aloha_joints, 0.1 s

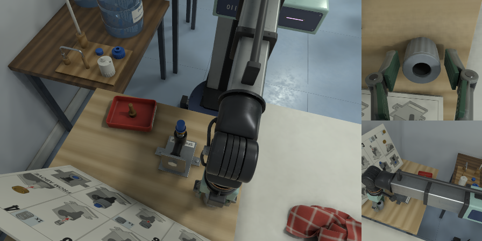R joints -1 86 117 117 0 -86 0, 742 8 27, 0 0 -100, 0 100 0, 58. Torso joints 639. Camera 922 -32 617, -52 -13 -84, -28 96 2
[-0.011, 1.492, 0.117, 0.117, 0.000, -1.495, 0.008, 0.60, 0.639]

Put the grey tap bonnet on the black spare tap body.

[-0.011, 1.492, 0.117, 0.117, 0.000, -1.495, 0.008, 0.40, 0.639]
